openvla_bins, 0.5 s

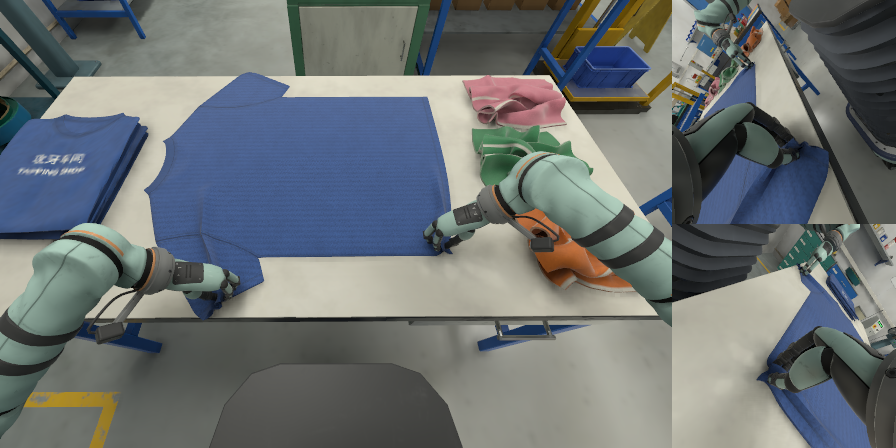R 205 40 544, 1 51 86, -100 1 1, 8, tips 13 27 105, 18 46 106, 3 48 105. L -203 125 494, -1 51 86, -97 21 -14, 7, tips 12 -28 105, 18 -46 105, 4 -48 105. Base. Head 0 49. Camera 1302, 0 -51 -86

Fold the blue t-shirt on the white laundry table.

127 128 128 128 128 128 0 128 129 128 128 128 128 128 122 128 128 129 128 128 128 128 0 129 126 128 128 133 127 128 134 128 128 128 128 128 128
